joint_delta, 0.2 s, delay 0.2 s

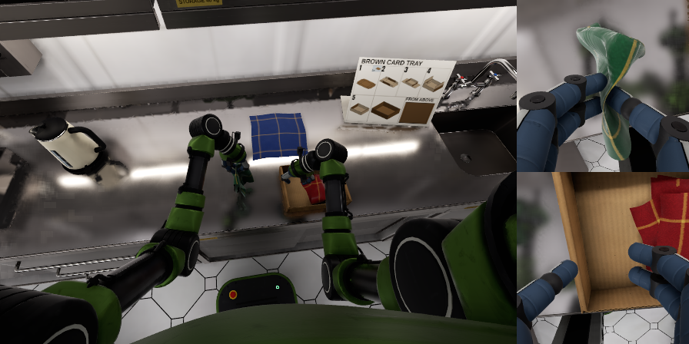R joints 10 -1 102 41 -98 88, 484 -216 113, 12 -1 -99, -5 -100 0, 44, tips 0 -31 145, 12 30 146, -12 30 146. L joints -17 18 87 41 -104 93, 537 9 169, 4 -2 -100, -40 -92 0, 0, tips 0 10 145, 12 -5 147, -12 -4 147. Torso joints 839. Base. Camera 99 -10 927, 48 -7 -88, -15 -99 0

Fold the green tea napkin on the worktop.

R500500500500500500499t500500500i500500500m500500500 L506472545487560612500t500470482i500525485m500523487 B500500500
